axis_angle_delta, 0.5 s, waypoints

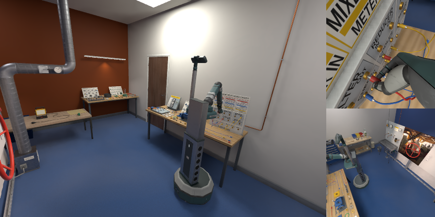R 635 279 1059, 31 74 -59, 30 -67 -68, 1, tips 15 36 124, 16 60 125, 7 45 63. Base. Camera -1212 -1176 1711, 46 84 -28, 88 -47 5

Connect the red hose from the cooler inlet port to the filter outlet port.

position: 0.7 0.3 0.2; rotation: 0.13 -0.54 0.83 0.6; gripper: 0.0; thumb: 0.4 2.9 -1.3; index: 0.6 -3.0 -1.4; middle: 0.0 0.0 0.0
base: 0.0 0.0 0.0
